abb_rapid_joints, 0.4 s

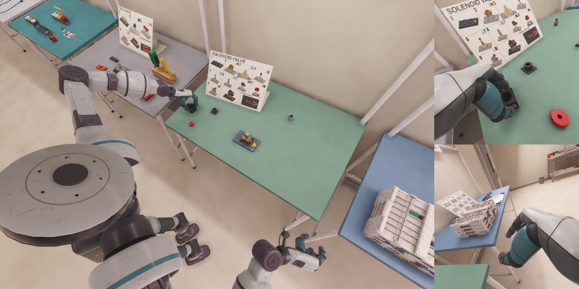R joints 8 46 -4 134 -4 -81 123, 597 -401 1001, 74 19 -64, 24 -97 0, 28, tips 21 25 153, 22 91 155, 9 54 93. L joints 68 97 -88 101 98 -15 10, 507 643 882, 4 -25 -97, -98 -17 0, 38, tips 21 -29 153, 34 -87 155, 9 -87 154. Torso joints 525. Base. Camera 298 -295 1996, 17 46 -87, 87 -49 -9
T_ROB_R: MoveAbsJ [8.4,45.8,-4.4,133.8,-4.0,-80.7,123.0], vmax, fine, tool0;
T_ROB_R: g_MoveTo 27.5;
T_ROB_R: Set_thumb [20.9,24.6,152.9];
T_ROB_R: Set_index [22.0,90.8,154.7];
T_ROB_R: Set_middle [8.9,54.3,92.7];
T_ROB_L: MoveAbsJ [67.9,97.0,-87.7,100.6,98.2,-14.9,10.2], vmax, fine, tool0;
T_ROB_L: g_MoveTo 37.9;
T_ROB_L: Set_thumb [21.4,-28.6,152.8];
T_ROB_L: Set_index [33.9,-86.8,154.7];
T_ROB_L: Set_middle [8.8,-87.1,154.3];
Set_torso [525.4];
Set_base [0.0,0.0,0.0];

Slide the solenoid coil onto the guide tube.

T_ROB_R: MoveAbsJ [8.5,45.8,-4.5,133.7,-4.0,-80.7,123.0], vmax, fine, tool0;
T_ROB_R: g_MoveTo 27.6;
T_ROB_R: Set_thumb [21.0,24.4,152.9];
T_ROB_R: Set_index [21.4,90.7,154.6];
T_ROB_R: Set_middle [8.9,54.3,92.8];
T_ROB_L: MoveAbsJ [73.1,96.3,-85.6,100.8,114.3,-25.9,-14.3], vmax, fine, tool0;
T_ROB_L: g_MoveTo 23.1;
T_ROB_L: Set_thumb [23.7,-56.0,145.2];
T_ROB_L: Set_index [32.4,-72.4,151.3];
T_ROB_L: Set_middle [8.1,-73.5,150.0];
Set_base [-0.1,0.1,0.0];
